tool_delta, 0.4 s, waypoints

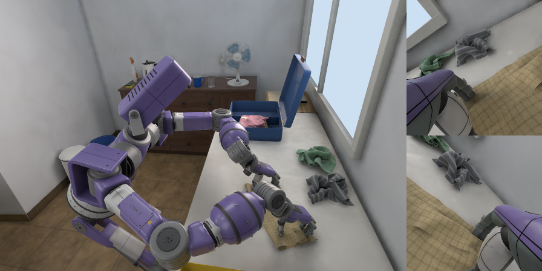R 245 675 521, -1 100 0, 98 1 21, 65, tips 15 8 125, 21 85 125, 4 91 125, -12 83 122. L 199 674 723, 0 100 0, -98 0 -21, 85, tips 15 4 125, 21 -97 125, 4 -97 125, -13 -97 122. Base. Camera 690, -4 49 87, 100 7 0

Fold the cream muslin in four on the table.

R500505502500500500527t500484500i500514500m500510500r500516500 L500497502501500500511t500507499i500494500m500490499r500492500 B500500500
